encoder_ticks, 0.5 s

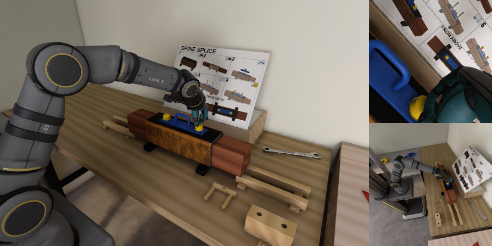R joints 1 26 -14 89 25 32 -30, 596 -80 968, 0 0 -100, 100 0 0, 0, tips 15 33 88, 16 43 89, 6 37 55. Torso joints 510. Base. Camera 18 -418 1348, 72 50 -48, 57 -82 -2
2064,2346,1891,3057,2338,2408,1709,0,15,33,88,16,43,89,6,37,55,510,0,0,2048

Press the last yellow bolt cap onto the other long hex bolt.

2063,2343,1888,3053,2335,2415,1712,3,15,27,91,15,53,92,5,37,62,511,0,0,2048
